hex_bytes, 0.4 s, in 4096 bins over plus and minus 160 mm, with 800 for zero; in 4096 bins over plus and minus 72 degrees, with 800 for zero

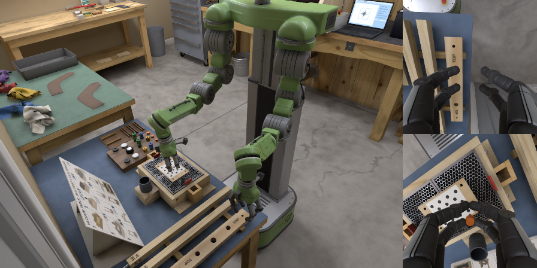R -179 859 928, 10 99 3, 19 1 -98, 0, tips 19 -7 143, 18 6 143, -18 15 146, -18 -14 146. L 107 844 651, 0 100 0, 66 0 -75, 36, tips 18 26 146, 18 -26 146, -18 -25 147, -18 26 147. Base. Camera 1663, -4 60 80, 100 6 0

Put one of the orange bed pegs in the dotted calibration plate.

8178A18E9800800800F098007D381680084C81E8008548258007A88247FE805803800800800B76800800800800800800800800800800800800800800800
